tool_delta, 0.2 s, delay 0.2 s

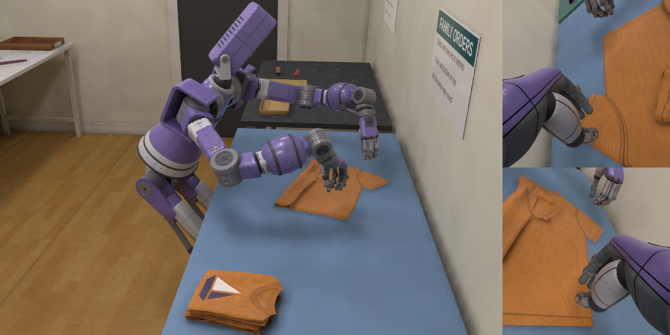R 266 824 1626, 1 100 0, 69 -1 72, 12, tips 15 33 124, 21 60 125, 4 61 125, -13 61 122. L 434 825 1900, 7 100 -2, -3 3 100, 22, tips 15 -28 124, 21 -65 125, 4 -65 125, -12 -66 122. Base. Camera 1720, 0 42 91, 100 0 0

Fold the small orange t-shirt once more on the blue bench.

R490501513499500532504t500498500i500503500m500503500r500503500 L488488514499501468502t500501500i500499500m500499500r500499500 B500500500
